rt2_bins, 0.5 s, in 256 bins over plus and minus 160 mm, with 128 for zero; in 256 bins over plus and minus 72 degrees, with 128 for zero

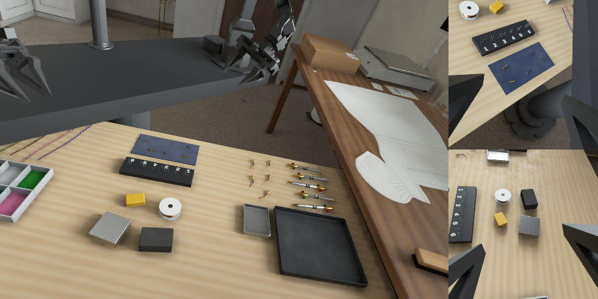R 321 -323 271, 63 39 -67, 72 -61 33, 66. L 357 151 256, -12 -67 -73, -99 2 14, 66. Camera 820 -384 558, -49 61 -63, 65 73 21

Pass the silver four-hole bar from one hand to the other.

0 128 130 125 120 125 137 168 124 120 121 130 128 123 145
